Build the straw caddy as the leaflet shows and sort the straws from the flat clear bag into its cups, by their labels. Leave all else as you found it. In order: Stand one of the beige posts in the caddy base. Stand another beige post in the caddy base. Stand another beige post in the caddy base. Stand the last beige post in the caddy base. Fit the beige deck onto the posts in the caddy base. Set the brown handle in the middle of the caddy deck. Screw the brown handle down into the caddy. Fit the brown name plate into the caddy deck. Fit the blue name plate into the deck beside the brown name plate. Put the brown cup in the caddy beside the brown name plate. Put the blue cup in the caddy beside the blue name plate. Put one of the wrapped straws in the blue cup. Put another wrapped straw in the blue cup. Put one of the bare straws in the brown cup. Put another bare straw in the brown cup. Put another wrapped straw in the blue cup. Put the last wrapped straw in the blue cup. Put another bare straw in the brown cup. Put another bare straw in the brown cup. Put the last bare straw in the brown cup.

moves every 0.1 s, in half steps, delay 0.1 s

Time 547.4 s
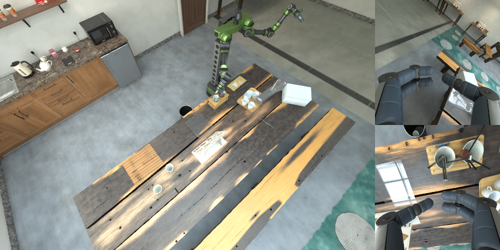C562 R570877550501600500582499557014t500484629i512515631m488515631e589872631 L843812774571551452467463413014t500516629i512485631m488485631e771865810

B512445533
B514440537
B515436539
B516433541
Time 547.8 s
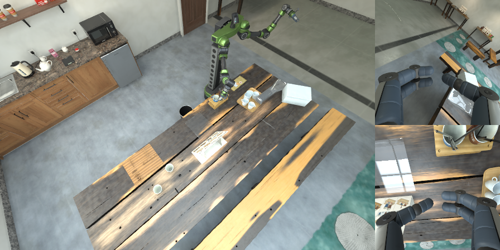C562 R579876526501600500576499565014t500484629i512515631m488515631e590872609 L829812776575551459476463410014t500516629i512485631m488485631e754865804

B516430543
B517428544
B517426545
B518426545
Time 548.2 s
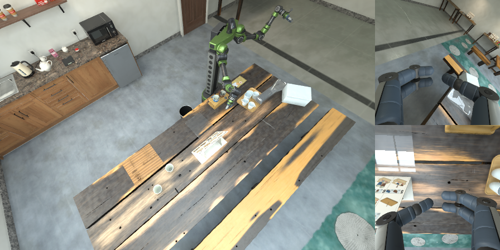C562 R593877497501600500568499574014t500484629i512515631m488515631e594872582 L810812775580551468487463408014t500516629i512485631m488485631e733865795

B517427545
B517428544
B516430543
B516432541
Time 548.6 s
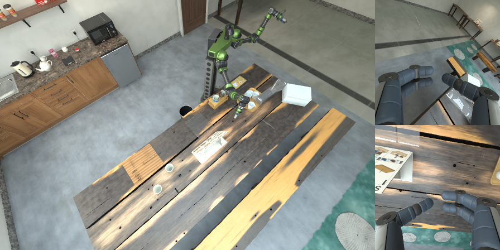C562 R609877472501600501559499581014t500484629i512515631m488515631e602872553 L794812773583551478498463407014t500516629i512485631m488485631e712865783

B515436539
B514441536
B512446533
B511451529
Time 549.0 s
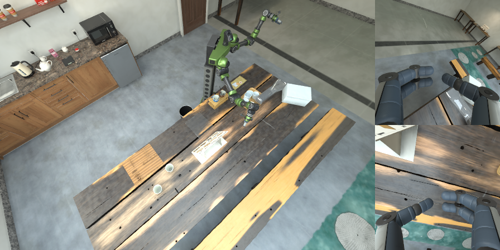C562 R630877447501600501548499588014t500484629i512515631m488515631e612872529 L775811768585551488509464407014t500516629i512485631m488485631e695865770

B509457526
B508464522
B506471518
B505479513
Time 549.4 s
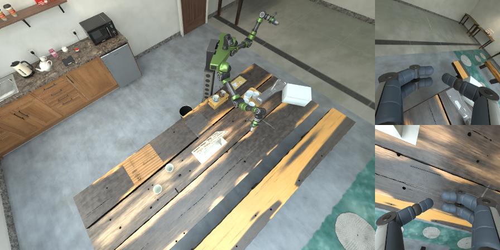C562 R644877434501600501542499591014t500484629i512515631m488515631e619872514 L765811765586551495516464408014t500516629i512485631m488485631e684865760

B503486509
hold
hold
hold
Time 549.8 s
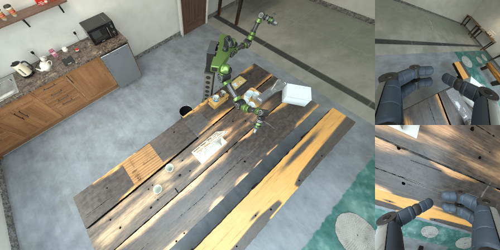C562 R648877430500600501540499592014t500484629i512515631m488515631e623872508 L762812764586551496518464409014t500516629i512485631m488485631e680865756

hold
hold
hold
hold
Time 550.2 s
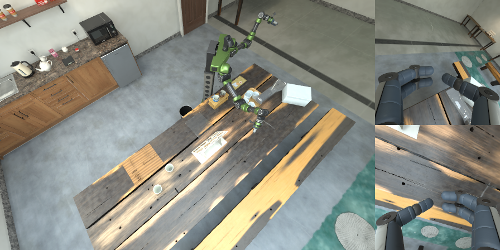C562 R648877431501600501540499592014t500484629i512515631m488515631e623872508 L763812765586551496518463409014t500516629i512485631m488485631e680865756

hold
hold
R497520502
R496546501501500502500
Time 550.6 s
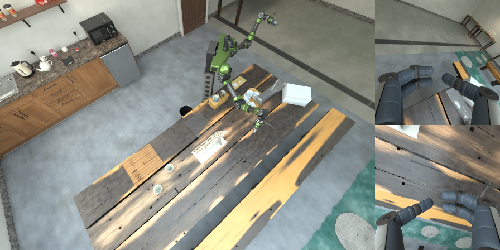C562 R648877431501600501540499592014t500484629i512515631m488515631e623872508 L763812765586551496518463409014t500516629i512485631m488485631e681865756

R494592499504502502500
R493626498505502504500
R490652500
R488664501502502503500
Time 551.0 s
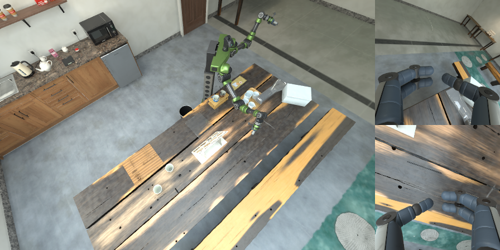C562 R647891430499600503541498591014t500484629i512515631m488515631e622879510 L763812765586551496518463409014t500516629i512485631m488485631e681865756

R488668504
R488668507
R489666508497502500500
R489662508496502498500
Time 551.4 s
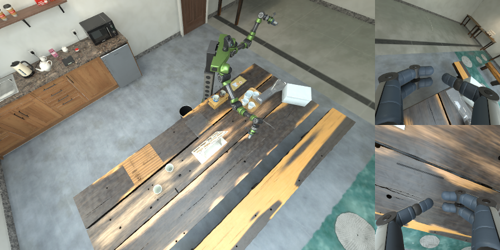C562 R646918431498600504541498591014t500484629i512515631m488515631e618892516 L763812765586551496518463409014t500516629i512485631m488485631e681865756

R489648508495500496500
R490628507494500495500
R494594505
R497560502
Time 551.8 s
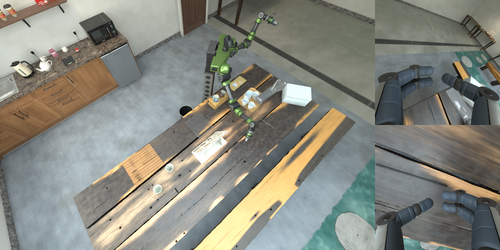C562 R645939432499600501542499591014t500484629i512515631m488515631e615903522 L763812765586551496518463409014t500516629i512485631m488485631e681865756

R498530501
hold
hold
R497500500
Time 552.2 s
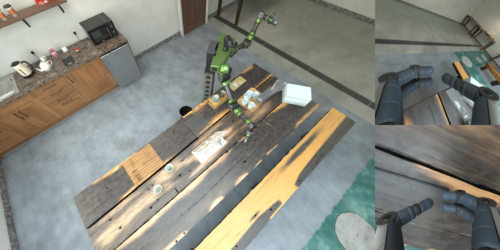C562 R645947432500600500542500591014t500484629i512515631m488515631e614906524 L763812765586551496518463409014t500516629i512485631m488485631e681865756

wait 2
R497516500500498500500
R496534501
R494558499500496500500
R494568499
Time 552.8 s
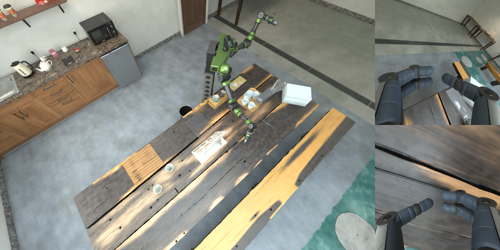C562 R644949432500600500541500591014t500484629i512515631m488515631e613906525 L763812765586551496518463409014t500516629i512485631m488485631e681865756

R494564499
R497550500
R498532501
R498520501
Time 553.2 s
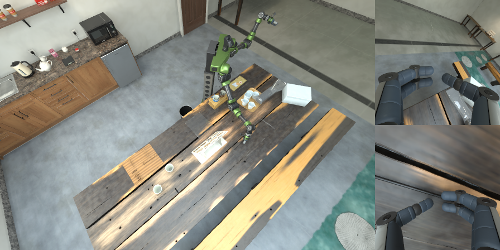C562 R644960432500600500540500592014t500484629i512515631m488515631e613907525 L763812765586551496518463409014t500516629i512485631m488485631e681865756

R498510501
R498508501
Rt500499501
hold
